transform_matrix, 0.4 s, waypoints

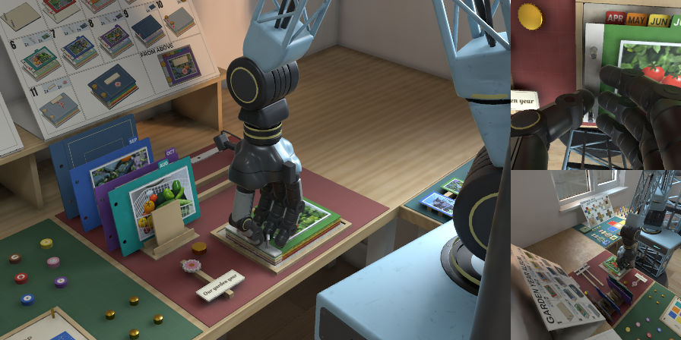R 437 105 50, 0 0 -100, 11 -99 0, 3, tips 0 -14 177, 30 12 180, 0 12 180, -30 12 180. Camera -335 735 747, 68 -54 -50, -62 -78 0
matrix: 0.993 0.115 -0.003 0.437 0.115 -0.993 -0.001 0.105 -0.003 0.001 -1.000 0.050; gripper: 0.003; thumb: 0.000 -0.014 0.177; index: 0.030 0.012 0.180; middle: 0.000 0.012 0.180; ring: -0.030 0.012 0.180

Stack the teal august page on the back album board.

matrix: 0.988 0.156 0.002 0.440 0.156 -0.988 0.011 0.111 0.003 -0.011 -1.000 0.082; gripper: 0.140; thumb: 0.000 -0.083 0.176; index: 0.030 0.080 0.178; middle: 0.000 0.082 0.178; ring: -0.030 0.082 0.177
